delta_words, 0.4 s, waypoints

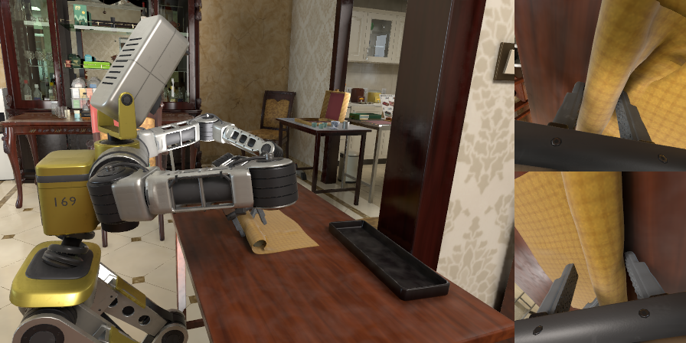R 1 407 933, 34 88 32, -86 43 -27, 60. L -24 406 1015, -36 87 -33, 85 46 27, 39. Base. Camera 440, 1 26 97, 100 -4 0

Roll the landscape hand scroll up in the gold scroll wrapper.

R right 3 up 3 away 1 tipaway 3 tipright 10 close 24 L right 3 up 3 tipnear 4 tipleft 10 close 5 B500500500
